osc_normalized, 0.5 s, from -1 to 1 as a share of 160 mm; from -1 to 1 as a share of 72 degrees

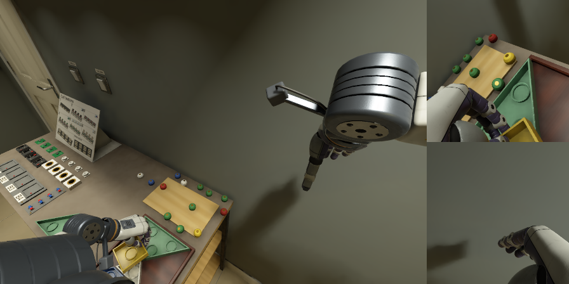R 469 5 467, 0 0 -100, 100 -9 0, 96, tips 15 -12 123, 21 106 124, 4 106 125, -13 107 122, -28 104 102. L 244 402 81, -3 2 -100, -94 35 3, 0, tips 16 -41 123, 24 -53 125, 7 -52 125, -10 -42 56, -22 -42 51. Base. Camera 124 44 751, 67 40 -62, 51 -86 0

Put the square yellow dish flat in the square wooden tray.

[0.000, 0.000, 0.000, 0.000, 0.000, 0.000, -1.00, 0.000, 0.000, 0.000, 0.000, 0.000, 0.000, 0.000, 0.000, 0.000, 0.000, 0.000, 0.000, 0.000, 0.000, 0.000, -0.031, -0.580, -0.049, 0.005, 0.004, -0.315, 1.00, 0.000, 0.000, 0.000, 0.000, 0.000, 0.000, 0.000, 0.000, 0.000, 0.000, 0.000, 0.000, 0.000, 0.000, 0.000, 0.000, 0.000, 0.000]
